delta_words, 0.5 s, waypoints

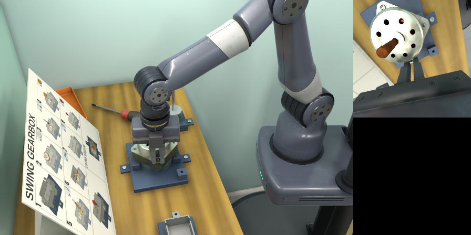R -56 707 701, 1 100 1, 100 -1 6, 9. Base. Camera 791, -1 63 77, 100 1 0

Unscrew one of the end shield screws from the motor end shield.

R right 2 down 1 away 1 ccw 24 open 15 B500500500
